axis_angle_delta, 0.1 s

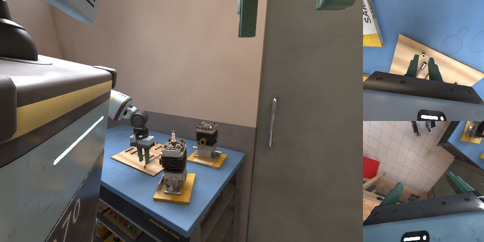R 358 -75 534, 0 0 -100, 0 100 0, 110. L 145 540 60, -1 1 -100, -86 52 1, 25. Base. Camera 236 -255 489, 12 95 -30, 99 -14 -4

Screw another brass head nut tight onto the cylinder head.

right position: 0.0 0.0 0.0
left position: -0.1 0.2 -1.7; rotation: 0.00 0.00 -1.00 1.5
base: 0.0 0.0 0.0
